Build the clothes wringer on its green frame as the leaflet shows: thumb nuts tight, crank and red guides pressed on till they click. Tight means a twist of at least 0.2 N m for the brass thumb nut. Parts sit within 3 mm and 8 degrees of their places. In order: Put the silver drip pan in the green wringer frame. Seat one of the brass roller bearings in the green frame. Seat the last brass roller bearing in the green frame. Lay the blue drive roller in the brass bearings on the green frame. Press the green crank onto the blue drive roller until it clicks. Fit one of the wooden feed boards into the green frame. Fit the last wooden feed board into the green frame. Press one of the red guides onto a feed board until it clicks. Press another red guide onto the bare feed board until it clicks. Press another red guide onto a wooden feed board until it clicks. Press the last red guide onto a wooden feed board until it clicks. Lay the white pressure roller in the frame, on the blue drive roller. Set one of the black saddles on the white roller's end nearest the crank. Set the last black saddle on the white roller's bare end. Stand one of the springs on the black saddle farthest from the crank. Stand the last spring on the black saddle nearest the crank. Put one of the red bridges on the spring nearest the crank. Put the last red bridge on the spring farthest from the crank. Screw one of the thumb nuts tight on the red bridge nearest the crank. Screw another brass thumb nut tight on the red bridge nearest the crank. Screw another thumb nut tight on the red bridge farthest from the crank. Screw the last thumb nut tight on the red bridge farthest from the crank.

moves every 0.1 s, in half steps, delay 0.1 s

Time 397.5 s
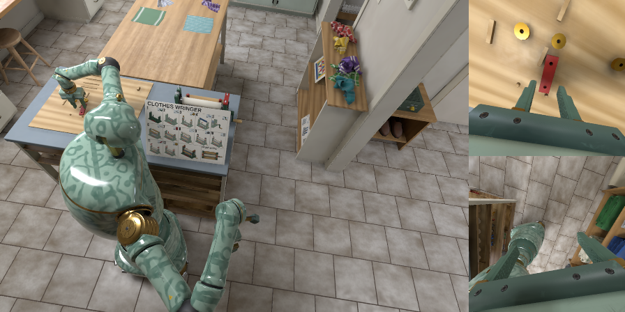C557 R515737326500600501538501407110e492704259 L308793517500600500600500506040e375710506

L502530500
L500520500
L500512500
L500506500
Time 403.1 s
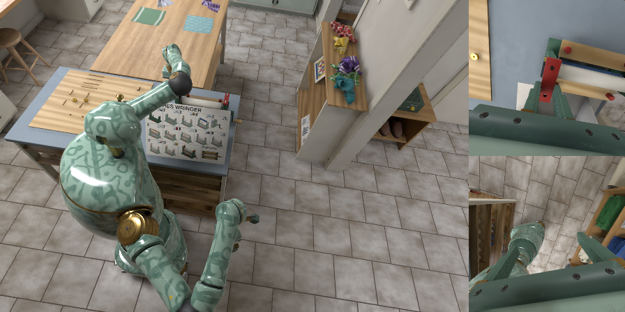C557 R515737326500600501538501407110e492704259 L447752520500600498599500485023e464680453

L498510500
L498510500
L500510500
L500508500
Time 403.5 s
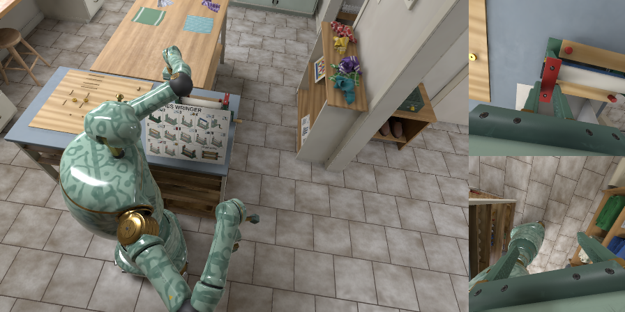C557 R515737326500600501538501407110e492704259 L447754520500600498599500485023e465681454

L498508499
L498510499
L500510500
L500510500
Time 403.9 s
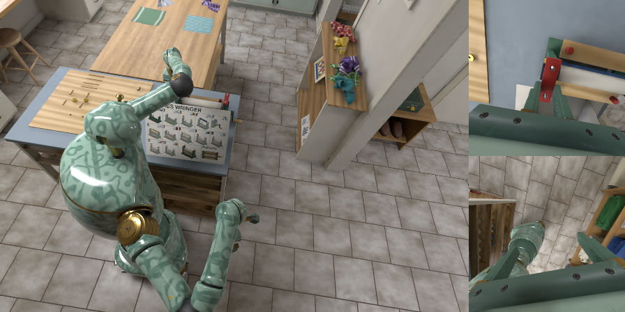C557 R515737326500600501538501407110e492704259 L447757520500600498599500485023e465683454

L498510500
L498512499
L500500500500500500500
hold
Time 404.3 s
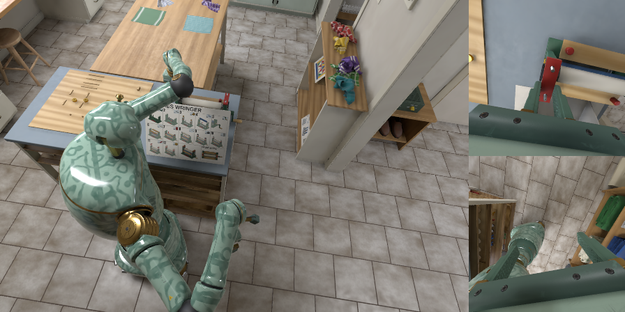C557 R515738325500600501538501407110e492704259 L447758520500600499599500485023e466683454

hold
hold
L498500500
L498500500500500500511
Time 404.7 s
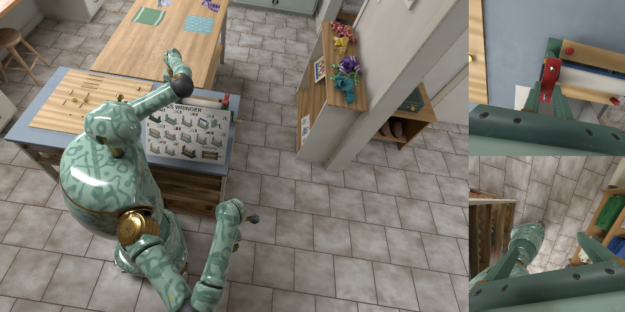C557 R515737326500600501538501407110e492704259 L447758520500600499599500485023e466683454

hold
hold
hold
L498496500
L492474500
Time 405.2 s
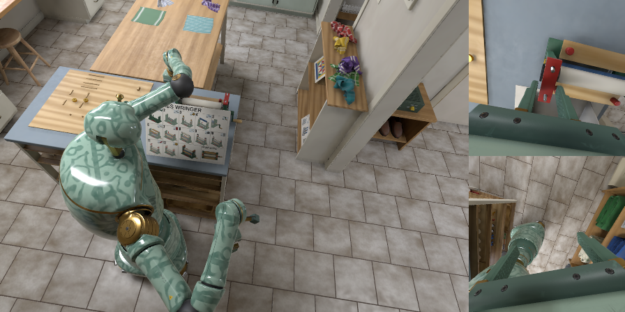C557 R515737326500600501538501407110e492704259 L447757521500600499599500485034e466683454

L478452503500504500500
L438464508500508500500
L394492513500514500500
L372518516500516500500
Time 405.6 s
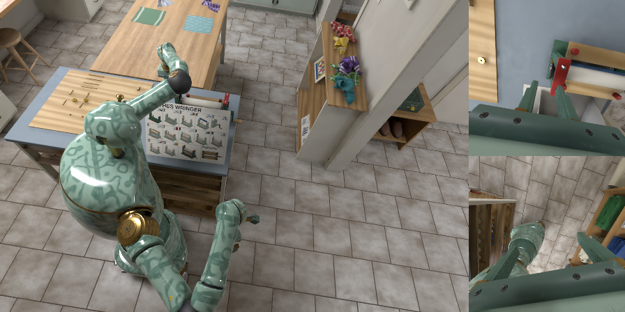C557 R515738325500600501538501407110e492704259 L438751522500600499598500481034e463680456

L368530517500516500500e465506576
L370536516500516500500
L370536516500518500500
L370540516500518502500
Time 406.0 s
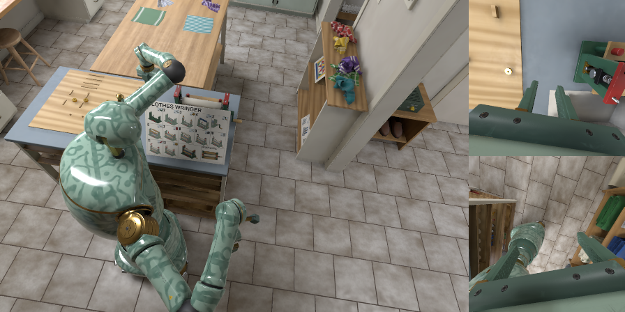C557 R515737326500600501538501407110e492704259 L411757526501600499595499469034e456681471

L369542519502516501500
L371542518502516501500
L370542516502516501500
L372544516500516502500
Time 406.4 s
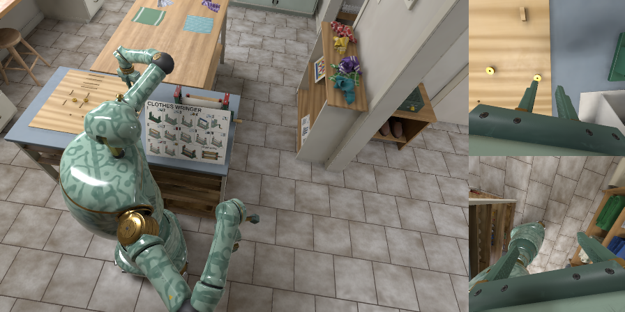C557 R515737326500600501538501407110e492704259 L383766530501600499591499458034e442687490

L373546518500516502500
L373548520502516501500
L377550517502516500500
L395550515502516500500
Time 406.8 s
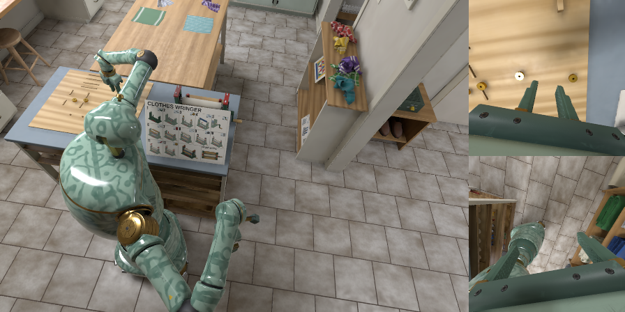C557 R515737326500600501538501407110e492704259 L353777534501600499584499446034e414698506

L416546511502512501500
L445536509502508501500
L466528506502506501500
L485516506
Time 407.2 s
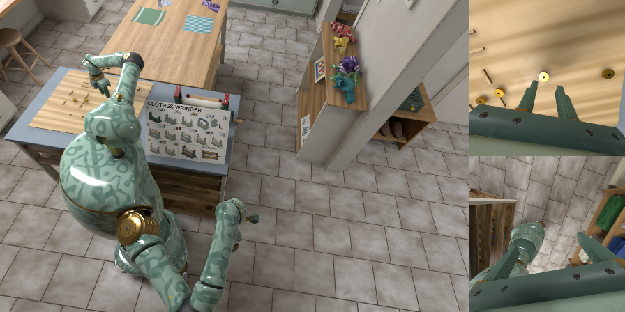C557 R515737326500600501538501407110e492704259 L341785535501600499580499440034e403703509

hold
hold
hold
hold
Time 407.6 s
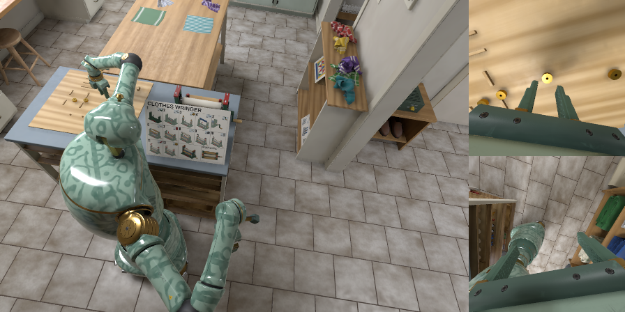C557 R515737326500600501538501407110e492704259 L340786536500600500580500440034e401705509

hold
L502500500
hold
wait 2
L498514499500500500507
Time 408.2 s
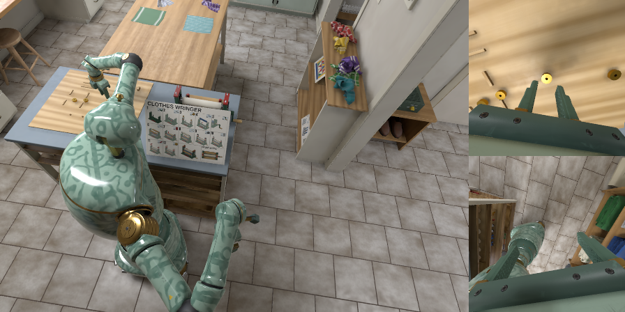C557 R515737326500600501538501407110e492704259 L340786536500600500580500440034e401705509

L498528499
L498540499500500502500
L500546498
L500542498e486510501
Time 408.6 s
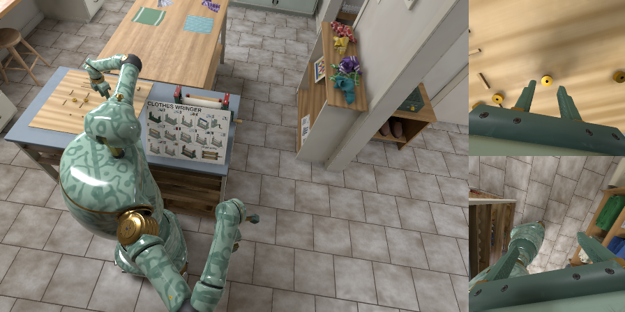C557 R515737326500600501538501407110e492704259 L340793536500600500580500440041e399708510

L500530500
L500520500
L500512498
hold
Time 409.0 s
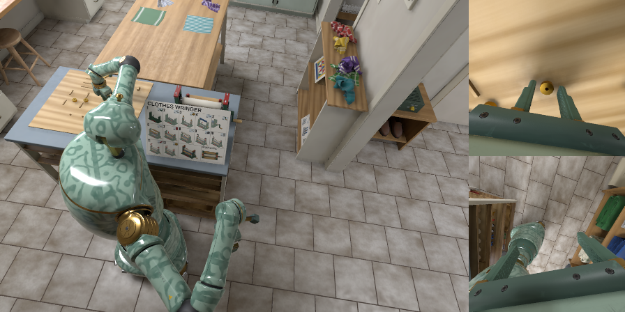C557 R515737326500600501538501407110e492704259 L340799536500600500580501440041e397709510

L500500500
L500500500
hold
L500500500500500500460
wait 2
